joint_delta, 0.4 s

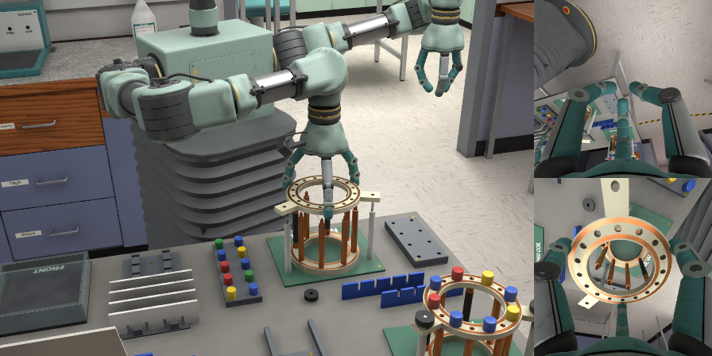R joints 101 10 -87 95 -118 115 77, 455 21 169, 0 -1 -100, -87 50 0, 139, tips 0 -81 146, 66 36 148, -67 36 147. L joints 121 74 -90 111 -134 152 60, 361 418 269, 0 0 -100, 14 99 0, 22, tips 0 19 147, 16 -10 146, -16 -9 147. Torso joints 291. Base. Camera 1258 -588 730, -76 46 -47, 53 85 -3

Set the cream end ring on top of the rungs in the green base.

R475483516519476510532485t500514504i478489504m522487504 L492502504504503493507501i500500500m501500500 T504 B500500500
